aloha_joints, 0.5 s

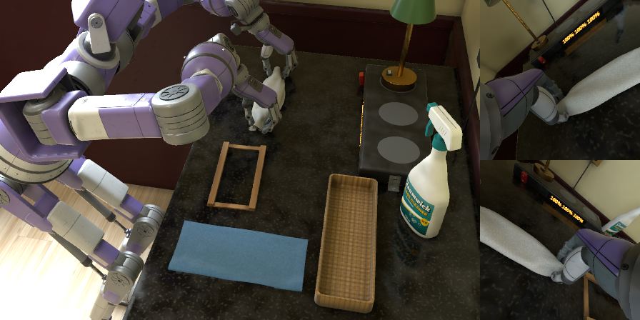R joints 141 11 -96 111 -113 87 -79, 481 82 15, 0 0 -100, 100 2 0, 24, tips 15 24 125, 21 63 126, 4 65 125, -13 64 122. L joints 95 83 -49 128 68 -75 46, 478 312 15, 1 0 -100, -100 -1 -1, 25, tips 15 -25 124, 21 -65 125, 4 -65 125, -13 -65 121. Torso joints 296. Base. Camera 710 -1048 909, -18 73 -66, 97 24 0
[1.658, 1.450, -0.848, 2.231, 1.191, -1.304, 0.797, 0.26, 0.015, -0.025, 0.124, 0.021, -0.065, 0.125, 0.004, -0.065, 0.125, -0.013, -0.065, 0.121, 2.460, 0.187, -1.684, 1.933, -1.973, 1.523, -1.384, 0.25, 0.015, 0.024, 0.125, 0.021, 0.063, 0.126, 0.004, 0.065, 0.125, -0.013, 0.064, 0.122, 0.296, 0.000, 0.000, 0.000]

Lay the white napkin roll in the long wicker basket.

[1.652, 1.451, -0.853, 2.228, 1.191, -1.301, 0.795, 0.10, 0.015, -0.033, 0.124, 0.021, -0.055, 0.126, 0.004, -0.058, 0.126, -0.013, -0.058, 0.121, 2.455, 0.185, -1.689, 1.933, -1.977, 1.520, -1.381, 0.05, 0.015, 0.036, 0.124, 0.021, 0.052, 0.125, 0.004, 0.055, 0.125, -0.013, 0.054, 0.122, 0.295, 0.000, 0.000, 0.000]
